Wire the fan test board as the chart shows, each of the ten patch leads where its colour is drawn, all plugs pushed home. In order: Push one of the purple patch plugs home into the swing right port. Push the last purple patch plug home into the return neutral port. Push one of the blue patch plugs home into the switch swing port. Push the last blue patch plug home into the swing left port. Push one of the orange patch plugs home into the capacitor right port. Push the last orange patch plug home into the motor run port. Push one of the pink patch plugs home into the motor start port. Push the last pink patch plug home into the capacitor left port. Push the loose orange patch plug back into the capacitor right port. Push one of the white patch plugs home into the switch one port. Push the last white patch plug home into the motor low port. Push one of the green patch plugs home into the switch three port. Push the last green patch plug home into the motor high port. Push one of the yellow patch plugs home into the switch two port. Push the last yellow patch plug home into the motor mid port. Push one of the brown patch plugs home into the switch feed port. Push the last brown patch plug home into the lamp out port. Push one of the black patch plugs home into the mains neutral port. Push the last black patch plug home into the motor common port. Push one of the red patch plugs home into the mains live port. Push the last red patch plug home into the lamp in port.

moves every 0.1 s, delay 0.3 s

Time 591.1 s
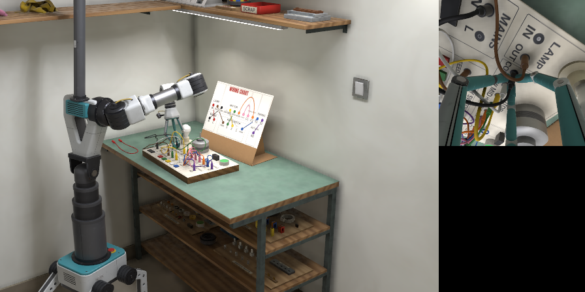C520 R440763984515597479582500557007t500491698i507508698m492503698e467665923

hold
R499501500
R500499500501500501500t500510496i489489494m513495495
R500493499505500503500t500501499i498494498m503500499
R501487499510500506500t500496501i505498501m497504501
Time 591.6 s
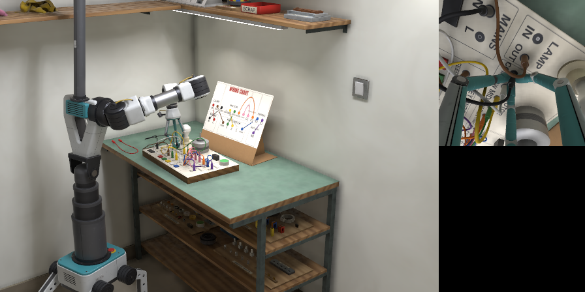C520 R440763984511598484582500557006t500491698i507508698m492503698e469666919

R501482498512500508500t500495501i505499501m496504502
R501480497512500508500t500496501i505500501m495504502
R500486498508500506500i502500501m498501501
R500492500
Ri499500500
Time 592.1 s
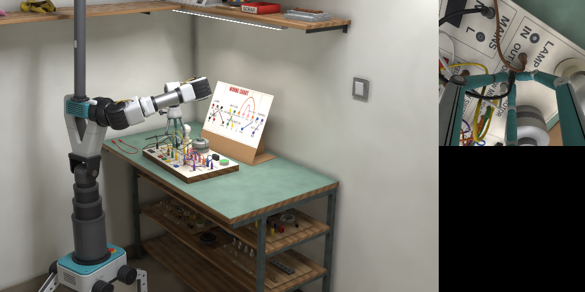C520 R440759984504600495583500556015t500486699i512507699m488507699e473667907

Rt500503500i497499500m503498500
R498499500t500505500i494497500m505497500
Rt500505500m505497500
Rt500505500i495497500m505497500
Rt500506500i495497500m505497500
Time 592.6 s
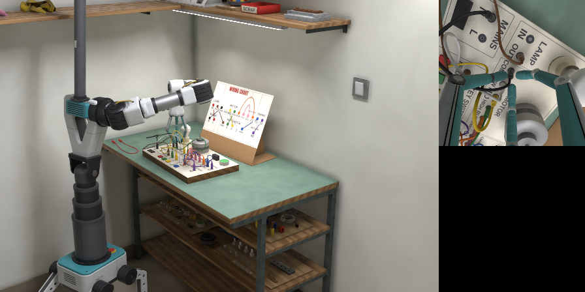C520 R440756985500600500583500556016t500485700i512507700m488507700e474668904

Rt500501500i498499500m505497500
Rt500504499i494497498m505497498
Rt500509496i488493495m510494495
Rt500510497m511494495
R499501499t500508497i490494496m509495496
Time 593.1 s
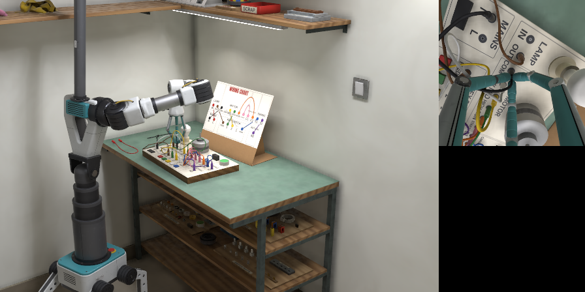C520 R440756985500600500583500556003t500491700i507504701m494504701e474668904

R499504499
R499507499e501501498
R499511500t500509497i489493495m510494496
R499513500i488492495m511493495
R500516500t500510497i487492495m512493495
